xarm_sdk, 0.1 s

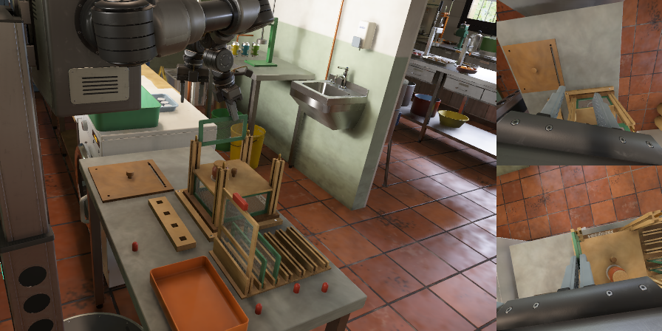R 554 71 303, 38 -3 -93, -7 -100 1, 5. L 488 257 306, 0 0 -100, 91 -42 0, 52. Base. Camera -183 -975 762, 56 70 -45, 81 -57 12
right.set_servo_cartesian([554.3, 71.0, 303.3, 179.6, -22.2, -3.8])
right.set_gripper_position(38)
left.set_servo_cartesian([488.4, 257.1, 305.8, -179.8, 0.0, 64.9])
left.set_gripper_position(400)
base.move(0.0, 0.0, 0.0)

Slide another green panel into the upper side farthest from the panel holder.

right.set_servo_cartesian([558.0, 70.5, 267.3, 179.5, -19.9, -3.8])
right.set_gripper_position(0)
left.set_servo_cartesian([488.9, 257.0, 305.5, -179.8, 0.0, 64.9])
base.move(-0.1, 0.0, 0.0)
